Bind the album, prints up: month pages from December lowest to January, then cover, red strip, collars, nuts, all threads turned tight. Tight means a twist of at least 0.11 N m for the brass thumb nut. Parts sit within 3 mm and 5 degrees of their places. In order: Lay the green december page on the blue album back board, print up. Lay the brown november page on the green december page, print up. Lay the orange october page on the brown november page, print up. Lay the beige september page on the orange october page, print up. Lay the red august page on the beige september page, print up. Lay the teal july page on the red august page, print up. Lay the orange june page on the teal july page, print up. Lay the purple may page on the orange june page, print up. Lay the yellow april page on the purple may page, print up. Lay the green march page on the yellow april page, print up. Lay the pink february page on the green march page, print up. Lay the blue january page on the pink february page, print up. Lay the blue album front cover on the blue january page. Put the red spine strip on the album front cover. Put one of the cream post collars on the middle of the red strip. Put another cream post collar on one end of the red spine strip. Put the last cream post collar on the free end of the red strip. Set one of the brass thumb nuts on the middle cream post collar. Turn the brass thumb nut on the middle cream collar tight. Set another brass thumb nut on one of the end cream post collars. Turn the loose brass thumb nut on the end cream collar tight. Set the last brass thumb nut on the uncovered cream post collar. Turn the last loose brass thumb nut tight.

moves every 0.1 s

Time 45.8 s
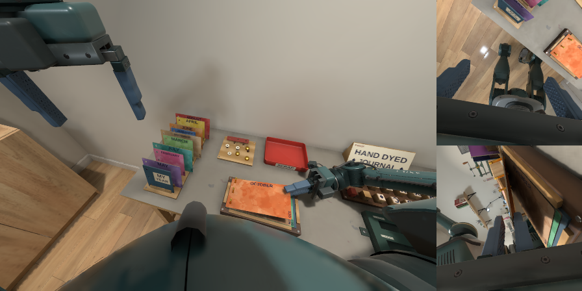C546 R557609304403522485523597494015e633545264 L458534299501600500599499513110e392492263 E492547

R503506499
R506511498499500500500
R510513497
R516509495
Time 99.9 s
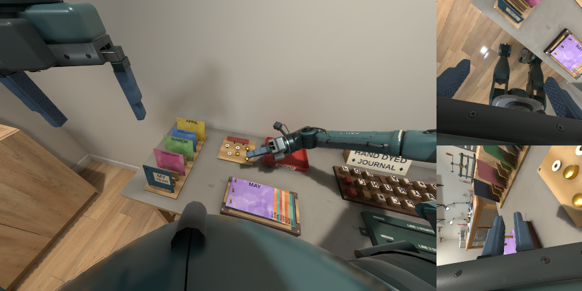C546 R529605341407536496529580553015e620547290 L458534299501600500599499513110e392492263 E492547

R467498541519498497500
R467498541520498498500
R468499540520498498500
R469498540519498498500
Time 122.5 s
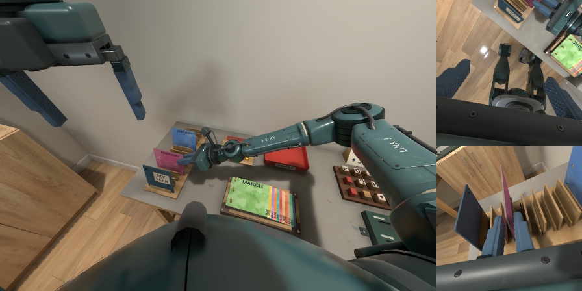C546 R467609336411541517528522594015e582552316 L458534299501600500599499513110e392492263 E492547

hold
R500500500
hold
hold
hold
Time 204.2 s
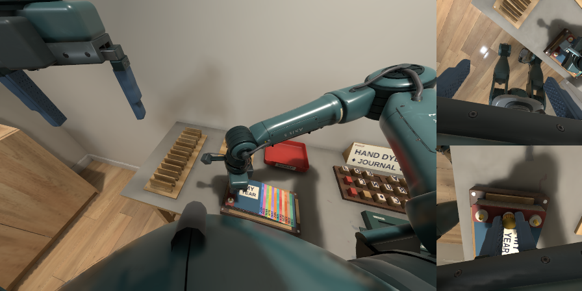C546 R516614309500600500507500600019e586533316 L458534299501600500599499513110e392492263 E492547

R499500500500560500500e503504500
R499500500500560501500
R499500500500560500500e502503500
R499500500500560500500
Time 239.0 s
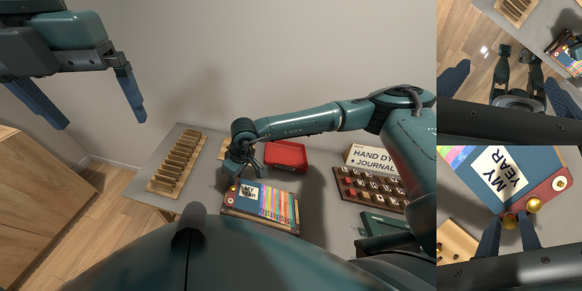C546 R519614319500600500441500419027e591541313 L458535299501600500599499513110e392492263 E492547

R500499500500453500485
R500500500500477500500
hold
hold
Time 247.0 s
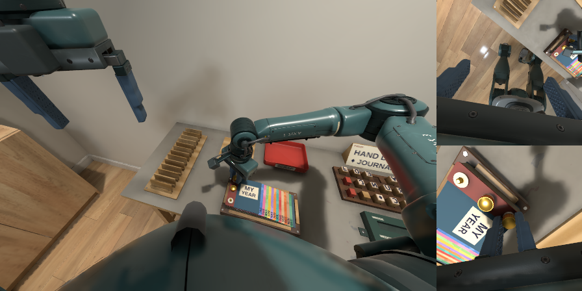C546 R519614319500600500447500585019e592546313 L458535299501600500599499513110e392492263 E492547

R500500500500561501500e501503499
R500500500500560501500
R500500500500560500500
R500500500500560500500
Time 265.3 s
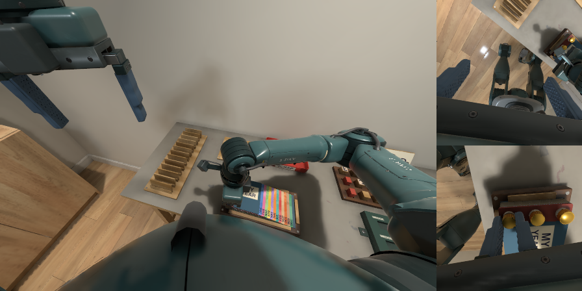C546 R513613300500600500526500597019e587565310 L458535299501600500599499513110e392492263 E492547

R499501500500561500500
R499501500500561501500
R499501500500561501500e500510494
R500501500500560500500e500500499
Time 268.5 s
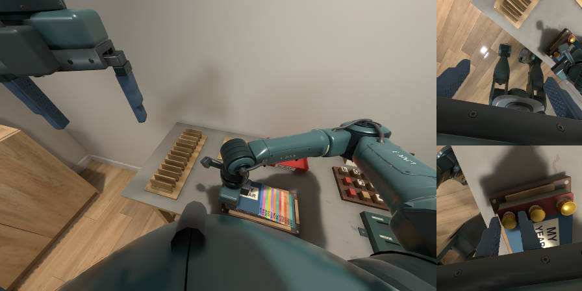C546 R513614300500600500522500598027e587560312 L458535299501600500599499513110e392492263 E492547

R500500500500440501500
R500500500500440501500
R500500500500440500500
R500499500500440500500
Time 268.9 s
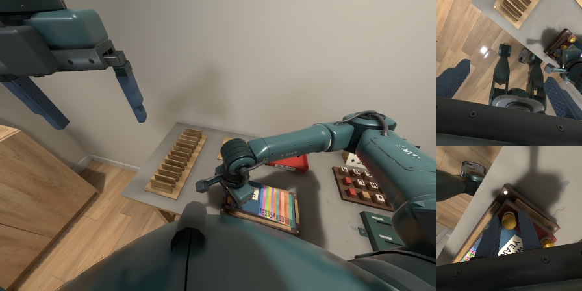C546 R513614300500600500437500578027e587556313 L458535299501600500599499513110e392492263 E492547

R500500500500440500500
R500500500500439500500
R500500500500440500500
R500500500500440500500
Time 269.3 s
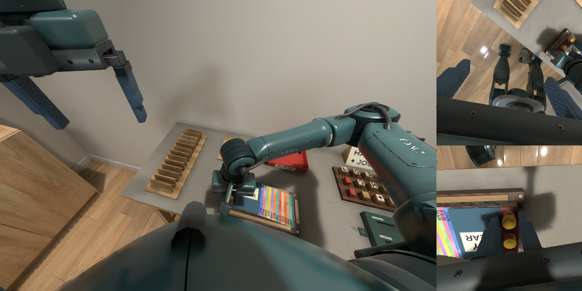C546 R513614300500600500400500499027e586551315 L458535299501600500599499513110e392492263 E492547

R500500500500440500500e497488503
R501500500500440500500
R500500501500441500500
R500500500500440500500
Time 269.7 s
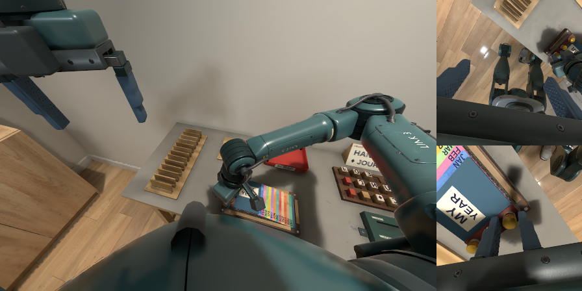C546 R513614300500600500438500421027e585547316 L458535299501600500599499513110e391492263 E492547

R500500500500440500500
R501500500500444500486
R500500500500465500500
R500500500500487500500
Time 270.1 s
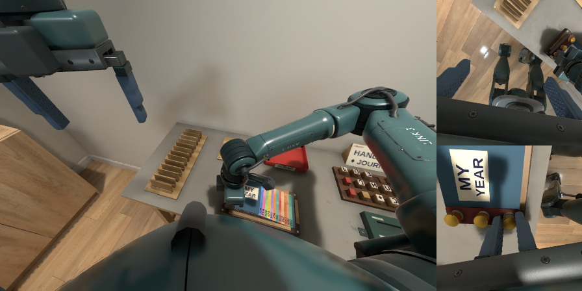C546 R513614300500600500498500400019e584543316 L458535299501600500599499513110e391492263 E492547

hold
R500500500500504500500
R500500500500525500492e499500500
R500500500500548500500
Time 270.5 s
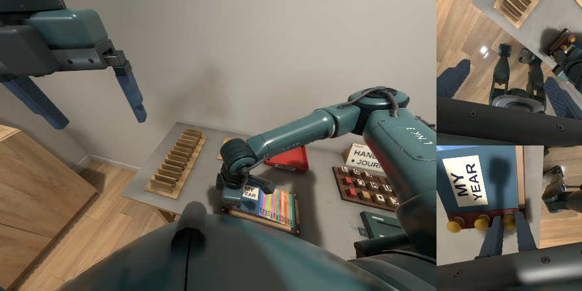C546 R513614300500600500474500404019e584543316 L458535299501600500599499513110e392492263 E492547

R500500500500558500500
R500500500500559500500
R500500501500560500500
R500500501500561500500
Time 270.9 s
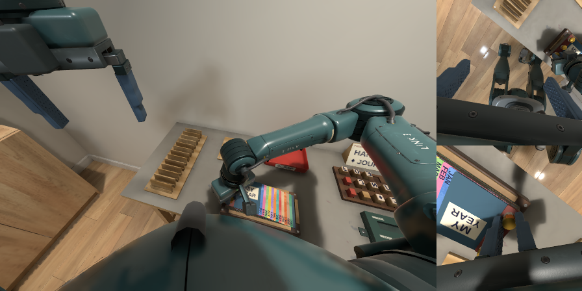C546 R513614300500600500409500460019e585547315 L458535299501600500599499513110e392492263 E492547

R500500501500561500500
R500500501500560500500
R500500501500560500500
R500500501500560500500e501507498
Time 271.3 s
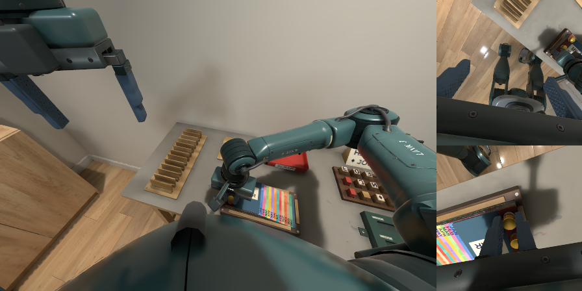C546 R513614300500600500411500546019e586553314 L458535299501600500599499513110e392492263 E492547

R500500501500561500500
R500499501500561500500
R500499500500560500500
R500500500500560500500
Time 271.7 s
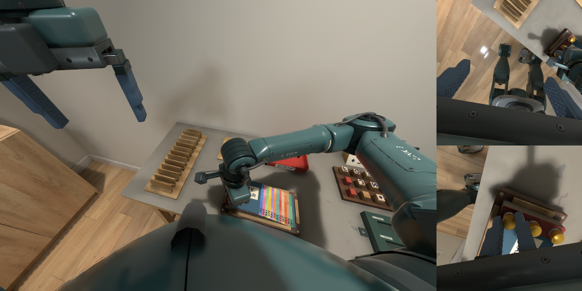C546 R513614300500600500481500598019e587557313 L458535299501600500599499513110e392492263 E492547

R500500500500560500500
R500499500500560500500
R500499500499560500500
R500500500499560500500
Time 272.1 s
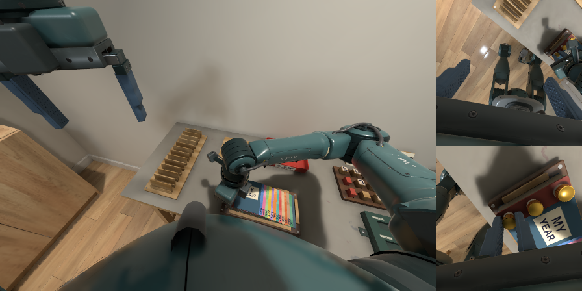C546 R513614300500600500566500575019e587562311 L458535299501600500599499513110e392492263 E492547

R500500500500560500500
R500500499500560500500e499510496
R500499499499561500500
R499499500499560500500
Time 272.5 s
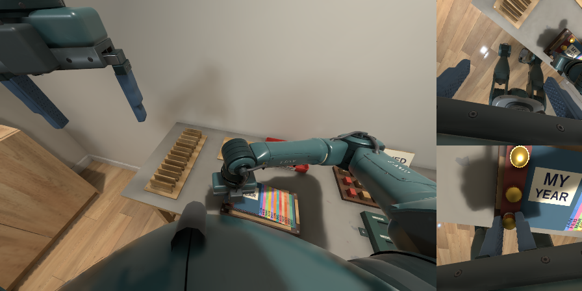C546 R514614300500600500600500495019e587568309 L458535299501600500599499513110e392492263 E492547

R499500500500560500500
R499500500500560500500
R499499500500560500500
R499499500499556500500
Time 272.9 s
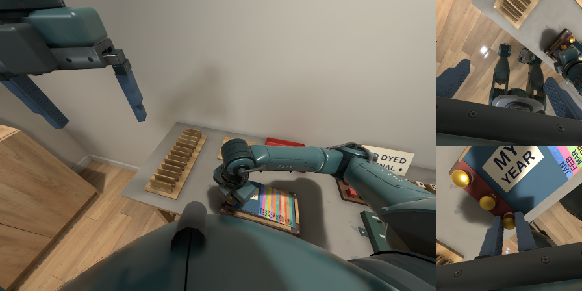C546 R514614300500600500559500419019e586574306 L458535299501600500599499513110e392492263 E492547

R499499500500535500500
R499499500500513500500
hold
hold
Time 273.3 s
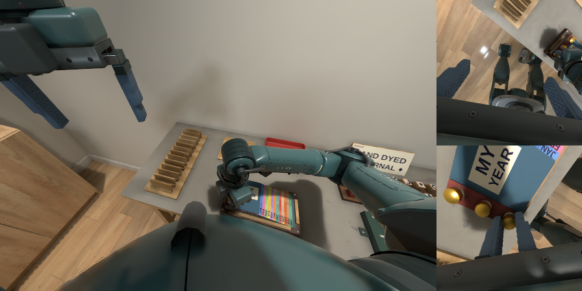C546 R514614300501600500541500409019e585577304 L458535299501600500599499513110e392492263 E492547

R499499500500499501510
R499499500500499501508
hold
hold
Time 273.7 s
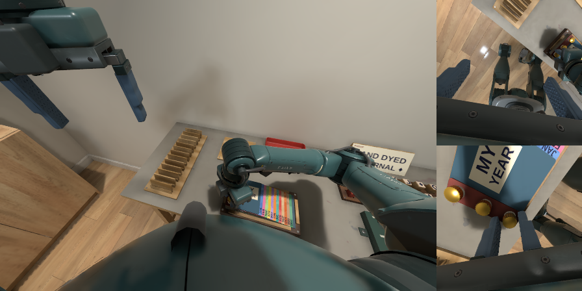C546 R513614300500600500541500409027e586577304 L458535299501600500599499513110e392492263 E492547

R500500500500496500500
R500500500500475500500
R500501500500453500500
R500501500501442500500e503482509
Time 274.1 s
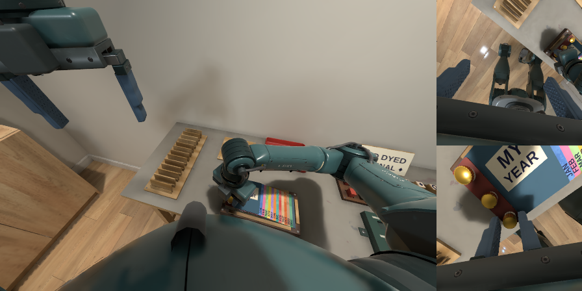C546 R513614300500600500578500438027e586574306 L458535299501600500599499513110e392492263 E492547

R500500500501440500500
R500499500500440500500
R500500500500440500500
R501500500500440500500
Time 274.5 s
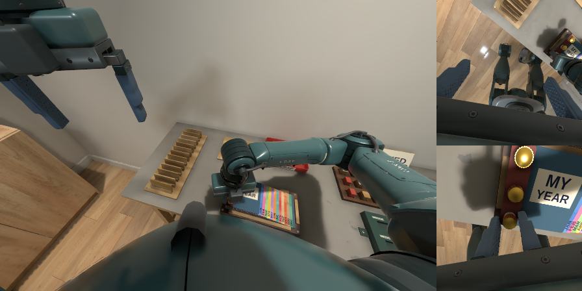C546 R513614300500600500597500523027e587567309 L458535299501600500599499513110e392492263 E492547

R500500500500440500500
R500500500500440500500
R500500500500440500500
R500500500500440500500
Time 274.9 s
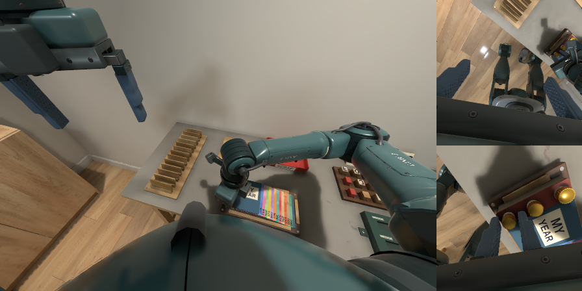C546 R513614300500600500544500590027e587562311 L458535299501600500599499513110e392492263 E492547

R500500500500439500500
R500500500500440501500e500485504
R500500500500440501500
R500500500500440500500
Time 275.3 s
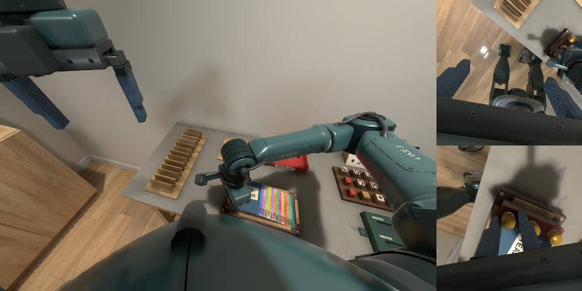C546 R513614300500600500456500590027e587556313 L458535299501600500599499513110e392492263 E492547

R500500500500440500500
R500499500500440500500
R500500500500440500500
R500500500500439500500
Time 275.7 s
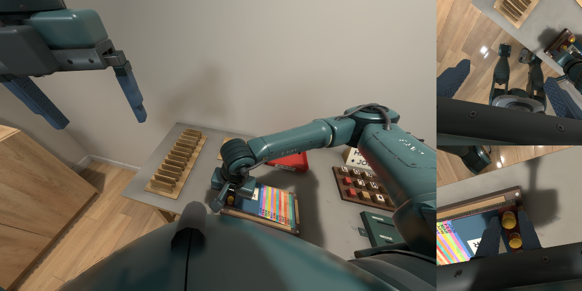C546 R513614300500600500402500522027e586552314 L458535299501600500599499513110e392492263 E492547

R501500500500440500500
R500500500500440500500
R500500500500440500500
R500500501500440500500e498487503
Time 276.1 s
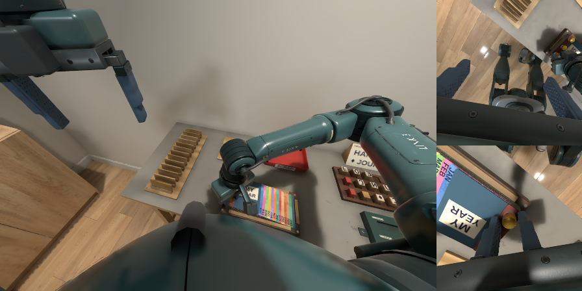C546 R513614300500600500422500437027e585548315 L458535299501600500599499513110e392492263 E492547

R501500500500440500500
R500500500500439500500
R500500500500443500486
R500500500500465500500
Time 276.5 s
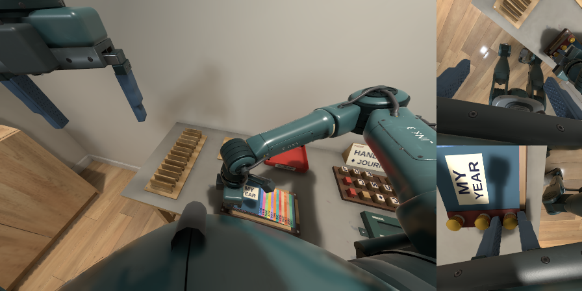C546 R513614300500600500495500400021e584543316 L458535299501600500599499513110e392492263 E492547

hold
R500500500500498500500
R500500500500504500500
R500500500500525500492
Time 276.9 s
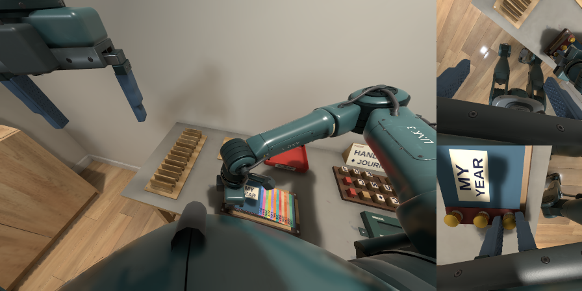C546 R513614300500600500492500400019e584542316 L458535299501600500599499513110e392492263 E492547

R500500500500548500500
R500500500500558500500
R500500500500560500500e501508498
R500500501500561500500
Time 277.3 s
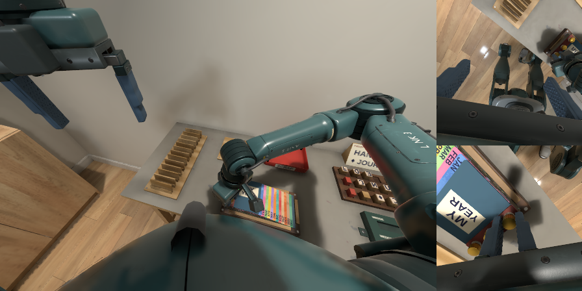C546 R513614300500600500419500441019e585547316 L458535299501600500599499513110e392492263 E492547

R500500501500560500500
R500500501500560500500
R500500501500560500500
R500500501500560500500
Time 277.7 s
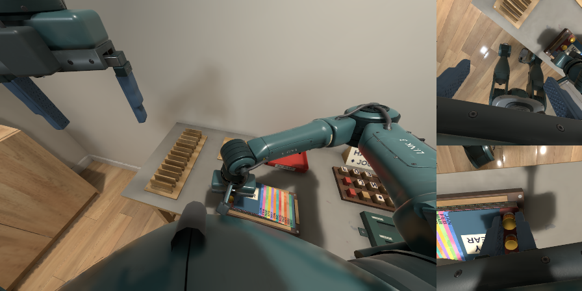C546 R513614300500600500403500526019e586551315 L458535299501600500599499513110e392492263 E492547

R500500501500560500500e501508498
R500500501500560500500
R500500501500561500500
R500500500500561500500
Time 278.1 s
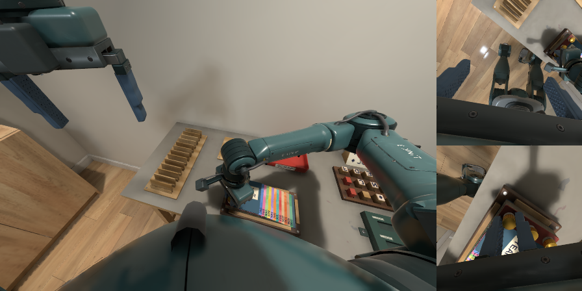C546 R513614300500600500460500592019e587555313 L458535299501600500599499513110e392492263 E492547

R500499500500560499500
R500499500500561499500
R500500500500561500500
R500500500500560500500e502510496
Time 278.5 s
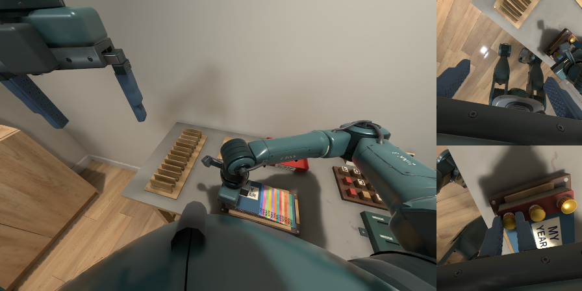C546 R513614300500600500547500588019e587561311 L458535299501600500599499513110e392492263 E492547

R500499500500560500500
R500499500500561500500
R500499499500560500500
R500499499500559500500
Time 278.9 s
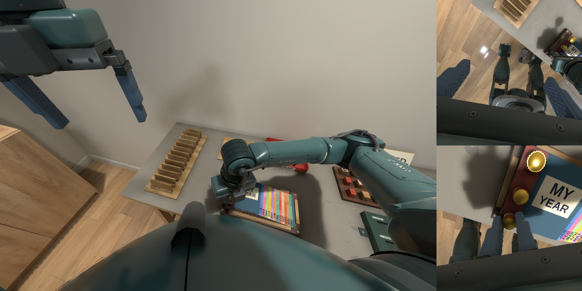C546 R514614300500600500598500518019e587566309 L458535299501600500599499513110e392492263 E492547

R499500500500560500500
R499500500500560500500e499512495
R499499500500560501500
R499499500500560501500
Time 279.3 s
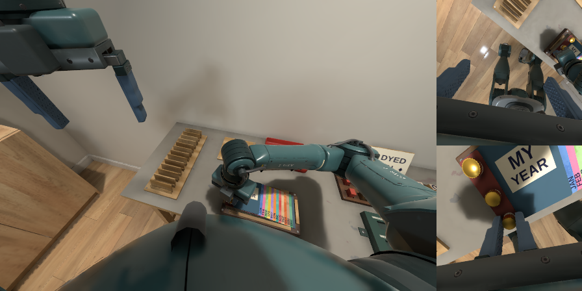C546 R514614300500600500575500434019e586572307 L458535299501600500599499513110e391492263 E492547

R499499500499556500500
R499499500499536500500
hold
hold
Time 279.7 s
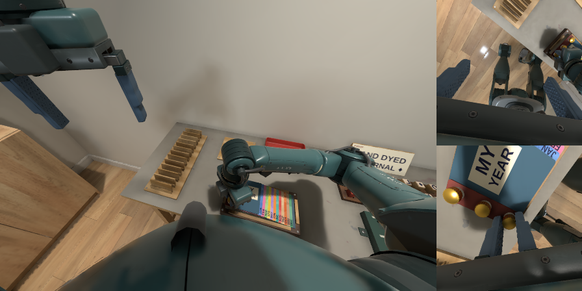C546 R514614300501600500541499409019e586577304 L458535299501600500599499513110e391492263 E492547

hold
R499499500500500501510
R499499500500500501508
hold
hold
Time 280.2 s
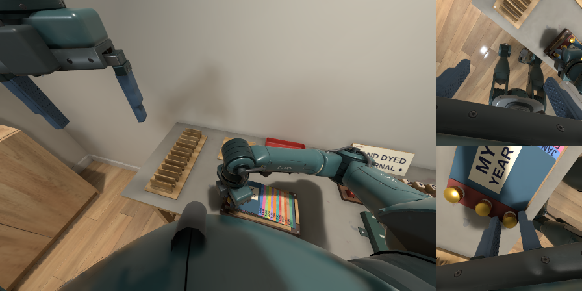C546 R513614300500600500541500409027e586577304 L458535299501600500599499513110e392492263 E492547

R500501500500486500500
R500501500501462500500
R500500500501446500500
R500499500500440500500
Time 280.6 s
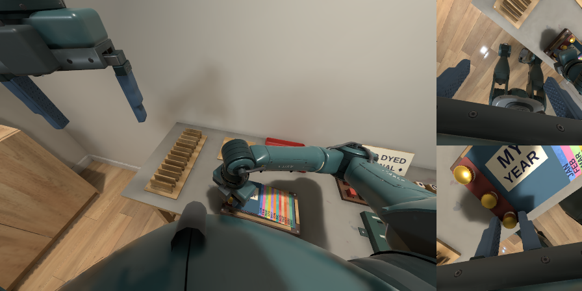C546 R513614300500600500578500438027e586573306 L458535299501600500599499513110e392492263 E492547

R500500500500440500500
R500500501500440500500e502483508
R500500500500440500500
R500500500501440500500
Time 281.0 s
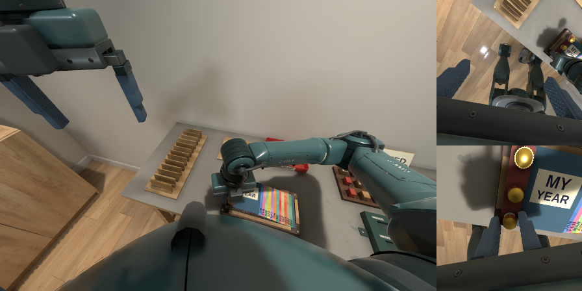C546 R513614300500600500597500522027e587566309 L458535299501600500599499513110e392492263 E492547

R501500500501440500500
R501500500500440500500
R500500500500439500500
R500500500500440500500
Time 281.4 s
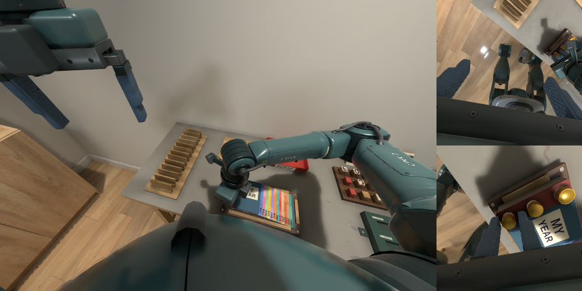C546 R513614300500600500543500590027e587561311 L458535299501600500599499513110e392492263 E492547

R500500500500440500500
R500500500500440500500
R500499500500440500500
R500500500500440500500e499486504
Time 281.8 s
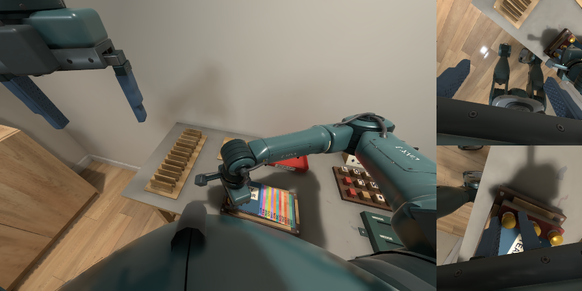C546 R513614300500600500456500590027e587556313 L458535299501600500599499513110e392492263 E492547

R500500500500441500500
R500500500500440500500
R500500500500440500500
R500500500500440500500
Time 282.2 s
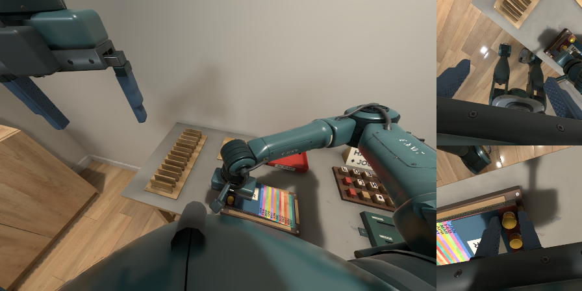C546 R513614300500600500402500522027e586551314 L458535299501600500599499513110e392492263 E492547

R500500500500439500500
R500500500500439500500
R500500500500440500500
R500500500500440500500
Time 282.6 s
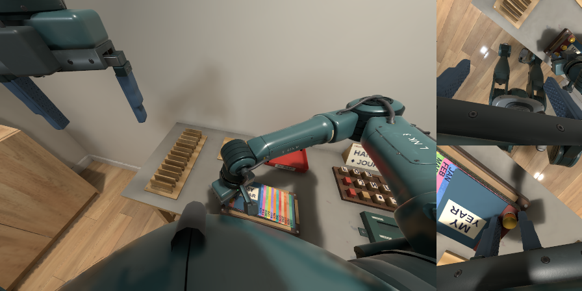C546 R513614300500600500422500437027e585547315 L458535299501600500599499513110e392492263 E492547

R500500500500440500500
R500500500500440500500e496486503
R500500500500453500485
R500499500500477500500
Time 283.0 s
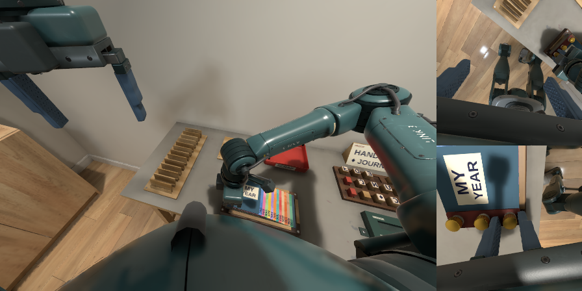C546 R513614300500600500493500400022e584541316 L458534299501600500599499513110e392492263 E492547

hold
hold
R500500501501513500500
R500500500500537500492
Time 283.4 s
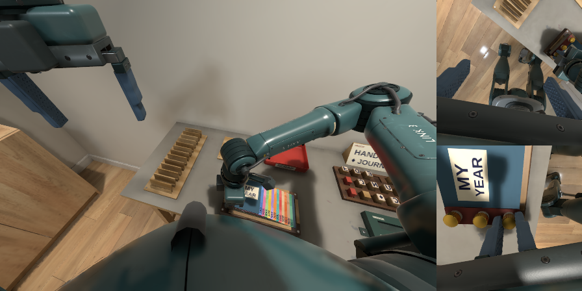C546 R513614300500600500492500400019e584542316 L458534299501600500599499513110e392492263 E492547

R500500500500555500500
R500500500500560500500
R500500500500560500500
R500500500500560500500
